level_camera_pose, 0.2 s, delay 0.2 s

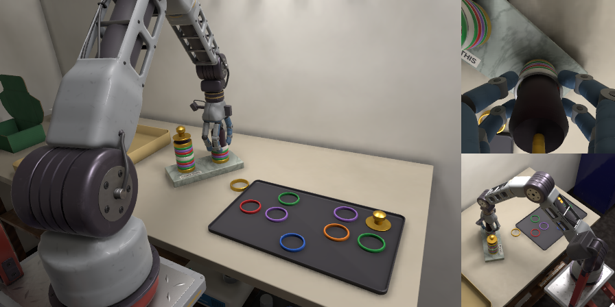R -71 442 982, 0 100 0, 42 0 91, 42, tips 19 -29 146, 18 30 146, -18 30 146, -18 -29 146. Base. Camera 524, -3 44 90, 100 7 0
R482610496500600500542500591042t500500500i500500500m500500500r500500500 B500500500

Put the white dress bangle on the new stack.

R482610496500600500542500591046t500498500i500502500m500502500r500498500
